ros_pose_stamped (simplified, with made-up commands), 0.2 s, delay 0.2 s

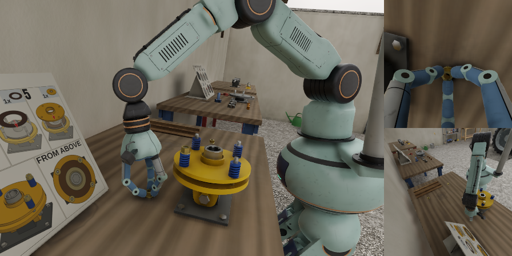R 416 353 835, -24 2 -97, 91 -33 -24, 13, tips 0 -16 144, 12 7 143, -12 7 143. Base. Camera 230 812 1145, 20 -94 -28, -97 -24 11
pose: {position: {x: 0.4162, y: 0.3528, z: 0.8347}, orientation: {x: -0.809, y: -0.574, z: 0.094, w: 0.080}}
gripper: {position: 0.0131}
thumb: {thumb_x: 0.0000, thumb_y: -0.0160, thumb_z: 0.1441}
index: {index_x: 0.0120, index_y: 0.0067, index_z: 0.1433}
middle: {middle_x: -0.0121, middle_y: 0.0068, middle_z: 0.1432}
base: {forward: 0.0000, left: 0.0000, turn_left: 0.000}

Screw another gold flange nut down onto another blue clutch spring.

pose: {position: {x: 0.4162, y: 0.3528, z: 0.8418}, orientation: {x: -0.810, y: -0.574, z: 0.094, w: 0.079}}
gripper: {position: 0.0000}
thumb: {thumb_x: 0.0000, thumb_y: -0.0109, thumb_z: 0.1419}
index: {index_x: 0.0048, index_y: 0.0027, index_z: 0.1398}
middle: {middle_x: -0.0054, middle_y: 0.0032, middle_z: 0.1396}
